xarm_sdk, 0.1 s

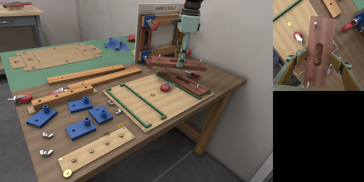R 910 -357 940, 2 1 -100, 74 -67 1, 99. Base. Camera 357 417 1297, 64 -55 -54, -62 -79 7
arm.set_servo_cartesian([910.2, -357.0, 939.9, 179.3, -1.2, 47.9])
arm.set_gripper_position(478)
base.move(0.0, 0.0, 0.0)

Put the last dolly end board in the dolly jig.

arm.set_servo_cartesian([902.9, -311.8, 942.5, 179.9, -1.4, 63.8])
arm.set_gripper_position(426)
base.move(0.0, -0.1, 0.0)
